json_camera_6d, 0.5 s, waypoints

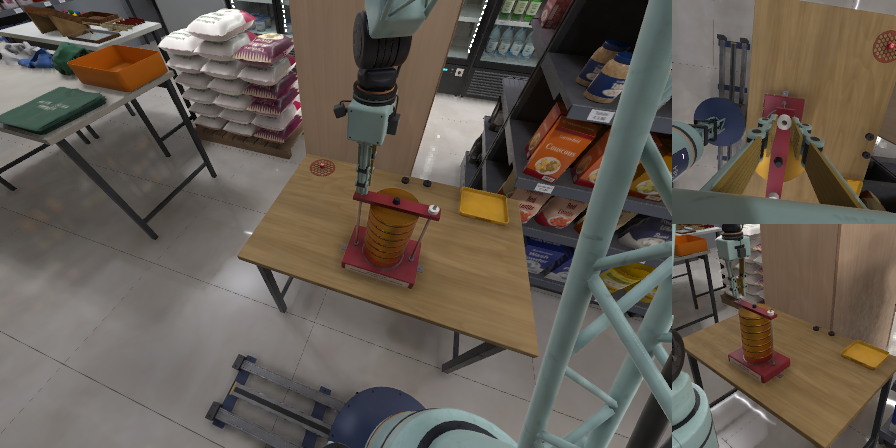R 80 -119 714, 0 62 79, 34 -74 58, 27. Base. Camera 854, 0 -62 -79
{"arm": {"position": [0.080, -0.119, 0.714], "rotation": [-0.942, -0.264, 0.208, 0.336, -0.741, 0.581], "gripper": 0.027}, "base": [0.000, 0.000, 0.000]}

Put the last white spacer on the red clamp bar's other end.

{"arm": {"position": [0.080, -0.112, 0.722], "rotation": [-0.942, -0.264, 0.207, 0.336, -0.742, 0.581], "gripper": 0.024}, "base": [0.000, 0.000, 0.000]}
